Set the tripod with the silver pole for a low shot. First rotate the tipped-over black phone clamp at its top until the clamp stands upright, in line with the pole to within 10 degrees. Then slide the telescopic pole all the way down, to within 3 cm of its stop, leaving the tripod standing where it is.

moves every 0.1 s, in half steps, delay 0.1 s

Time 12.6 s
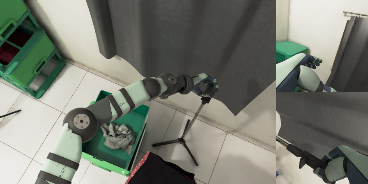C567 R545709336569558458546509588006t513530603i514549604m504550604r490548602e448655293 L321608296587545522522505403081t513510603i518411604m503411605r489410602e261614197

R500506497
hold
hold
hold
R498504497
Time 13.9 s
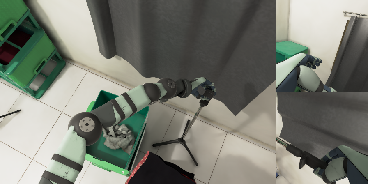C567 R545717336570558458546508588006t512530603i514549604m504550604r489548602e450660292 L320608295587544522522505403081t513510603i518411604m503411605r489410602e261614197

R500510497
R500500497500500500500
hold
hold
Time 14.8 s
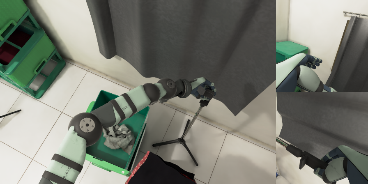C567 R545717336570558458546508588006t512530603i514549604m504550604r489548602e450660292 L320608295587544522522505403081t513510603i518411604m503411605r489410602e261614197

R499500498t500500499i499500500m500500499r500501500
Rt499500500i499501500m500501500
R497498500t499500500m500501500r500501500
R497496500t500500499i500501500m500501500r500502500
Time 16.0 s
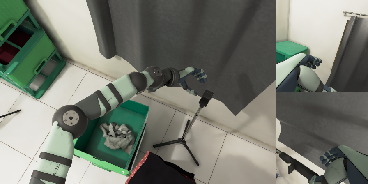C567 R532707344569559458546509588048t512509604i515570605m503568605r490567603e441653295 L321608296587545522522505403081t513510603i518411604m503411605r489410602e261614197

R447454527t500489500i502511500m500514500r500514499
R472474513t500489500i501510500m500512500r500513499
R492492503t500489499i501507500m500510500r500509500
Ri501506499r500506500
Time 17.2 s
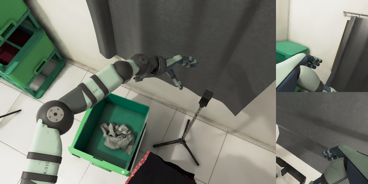C567 R524699349569559458546509588081t512490603i517589604m503589605r489590602e433647296 L320608295587544522522505403081t513510603i518411604m503411605r489410602e261614197

hold
hold
hold
hold
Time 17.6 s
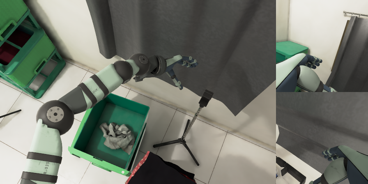C567 R524699349569559458546509588081t512490603i517589604m503589605r489590602e433647296 L320608295587544522522505403081t513510603i518411604m503411605r489410602e261614197

done
